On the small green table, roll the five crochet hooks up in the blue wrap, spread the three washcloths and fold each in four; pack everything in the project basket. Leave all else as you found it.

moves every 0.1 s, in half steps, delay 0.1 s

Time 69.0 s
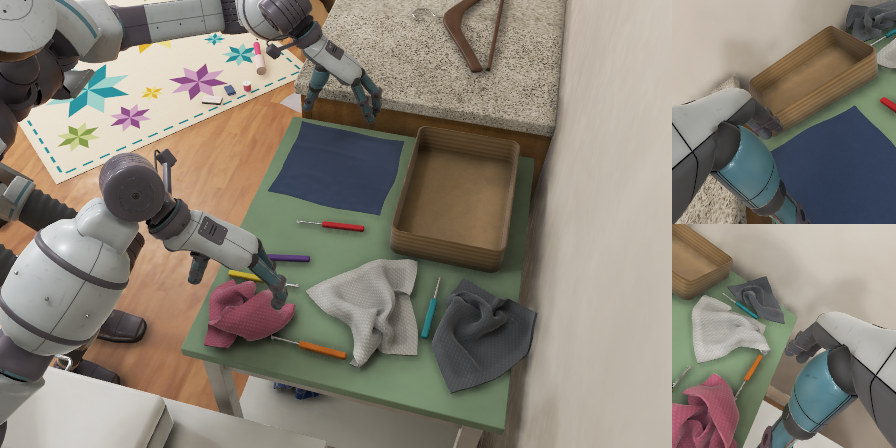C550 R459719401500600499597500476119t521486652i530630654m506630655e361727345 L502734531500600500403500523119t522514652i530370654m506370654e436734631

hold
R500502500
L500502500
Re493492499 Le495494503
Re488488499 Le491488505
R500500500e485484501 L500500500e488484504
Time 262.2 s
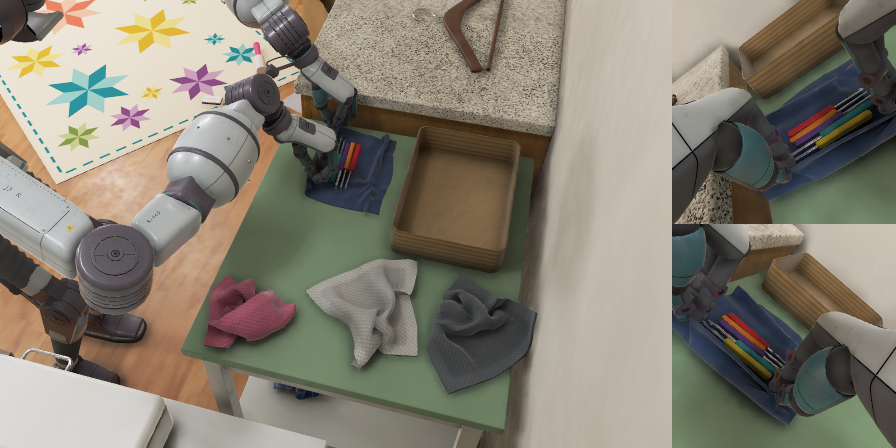C550 R488761506500600500600500496000t519553652i533560654m506561653e412710402 L498760548500600499404500527000t517449654i529438655m505436655e411693653

R489516501 L488516504
R491514500 L493512504
R494508501 L495508503
hold
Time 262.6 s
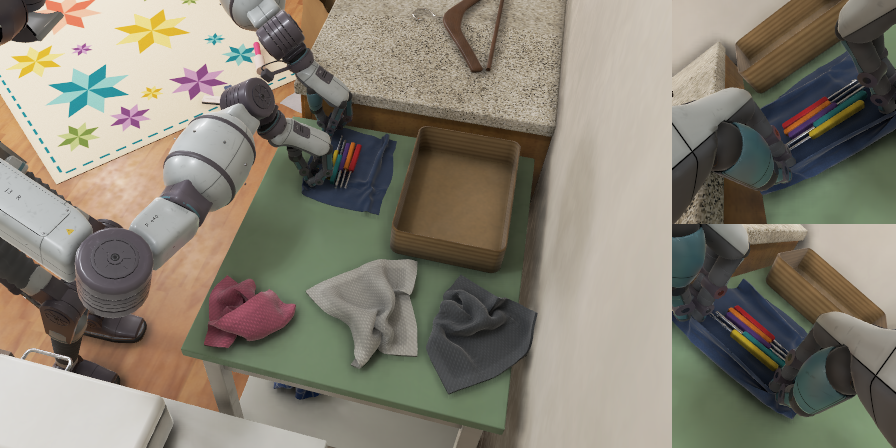C550 R485764507500600500600500496000t519553652i533560654m506561653e412712402 L495763548500600499404500527000t517449654i529438655m505436655e410693654

hold
hold
hold
L501500502
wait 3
Lt508471489i500519492
Rt504515494i496490496m500498498 Lt507480492i500511495m501504496
Rt503500499i497503499m499507500 L501500502502498499500t505497498i501498499m501496499
Rt502489501i498513501m500509501 Lt504509500i501489500m501490500
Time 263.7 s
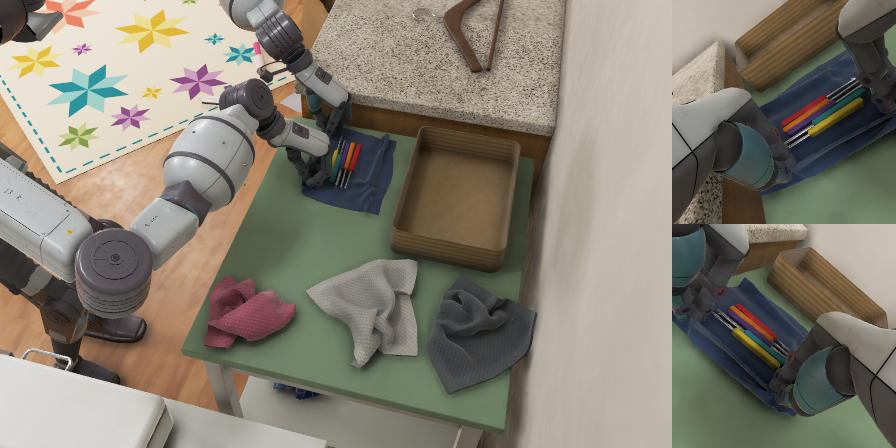C550 R485764507500600500600500496000t519553652i533560654m506561653e412712402 L495763548500600499404500527000t517449654i529438655m505436655e409693654

Rt503487502i500513501m500510501 Lt505511500i501485501m501490500
Rt503487501i499511499m500508501 L500498500t504512501i500489500
R500498500t501495500i499504499 Lt501505500i500496499
Rt500499500 Lt500501500i500501499m499500500
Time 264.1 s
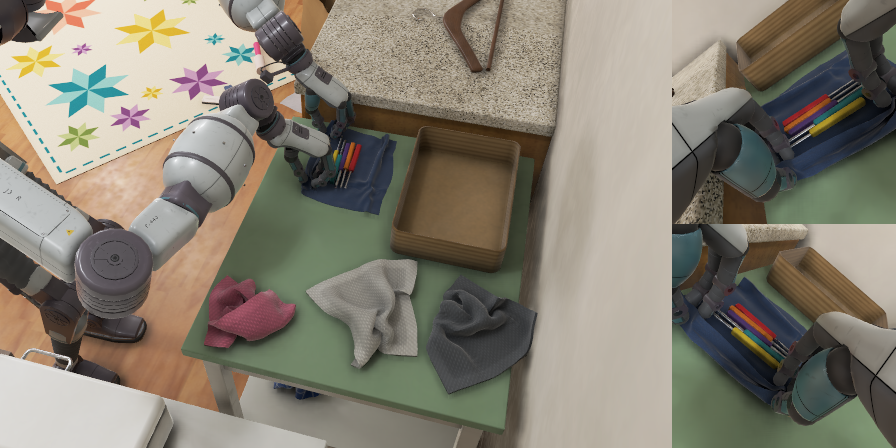C550 R485764507500600500600500496012t521541653i530575655m506572654e411712402 L495763548500600500403500526013t522458653i530424655m506425654e410693654

Rt500502500i500499500 Li500502500m500501500
hold
Rt500501500
R500492500 L500494500
R500482500 L499486498
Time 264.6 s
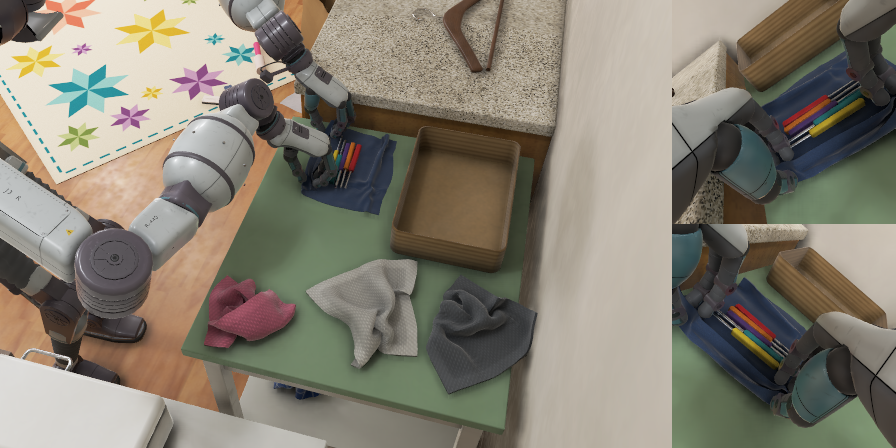C550 R485764507500600500600500496013t522541653i530575654m506575654e411712402 L495763548500600500404500526014t522460653i530425654m506425654e410693654

R499466494 L501474497
R497456486 L502466492
R497460470500496500500 L508468480
R496472454500492500500 L513480468
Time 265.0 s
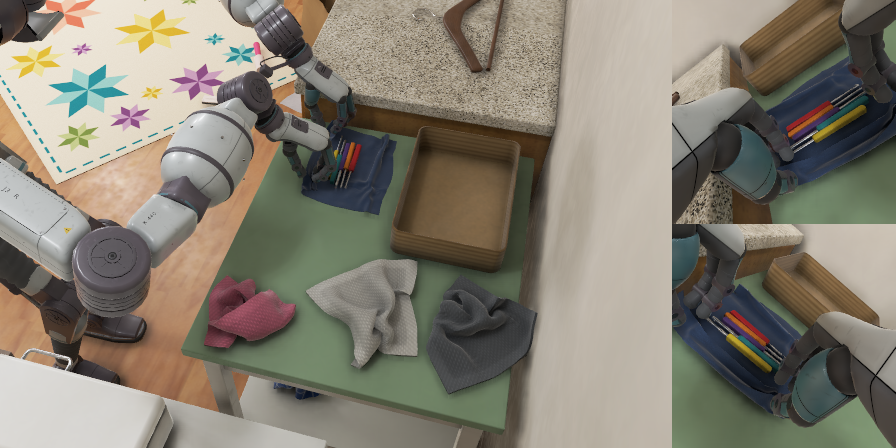C550 R484758505500600500600500496013t522541653i530575654m506575654e412708400 L495758548500600500403500526014t522459653i530425654m506425654e410692654

R498480445500490500500 L518490461
R496480446500490500500 L519494458501498502500
R496480446500490500500 L520494460e535504468
R496480446500490500500 L518494461500498500500
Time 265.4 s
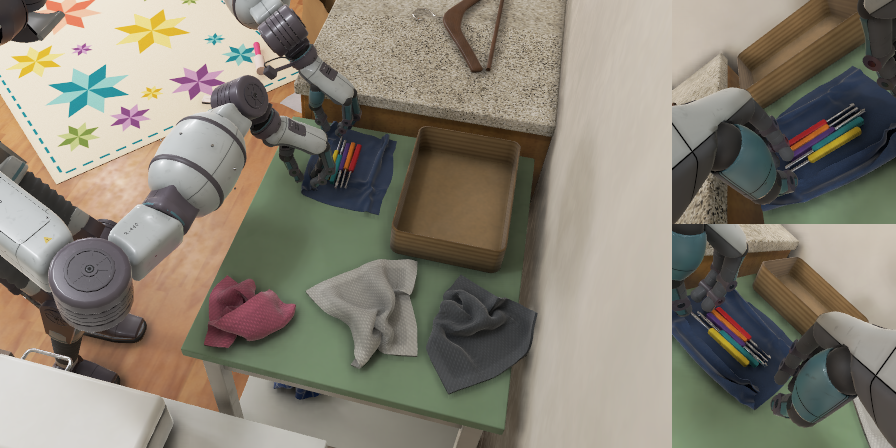C550 R484752495501600500600499503013t522541653i530575654m506575654e407704390 L498755540499600500403499526014t522459653i530425654m506425654e416694648

R496480446500492500500 L518496461
R495482444501492502500 L520496460
R496482446501492502500 L520496460499498498500
R497482447501492502500 L519496463
